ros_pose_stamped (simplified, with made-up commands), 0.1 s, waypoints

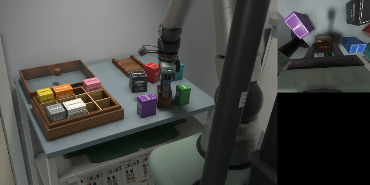R 390 -23 66, 0 0 -100, 89 -46 0, 55. Base. Camera -416 553 620, 75 -44 -50, -48 -88 4
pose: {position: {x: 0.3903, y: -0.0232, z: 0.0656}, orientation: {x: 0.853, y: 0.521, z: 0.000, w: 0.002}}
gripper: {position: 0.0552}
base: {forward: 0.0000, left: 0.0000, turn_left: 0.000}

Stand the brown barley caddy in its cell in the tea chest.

pose: {position: {x: 0.3904, y: -0.0232, z: 0.0664}, orientation: {x: 0.853, y: 0.522, z: 0.000, w: 0.002}}
gripper: {position: 0.0421}
base: {forward: 0.0000, left: 0.0007, turn_left: 0.000}
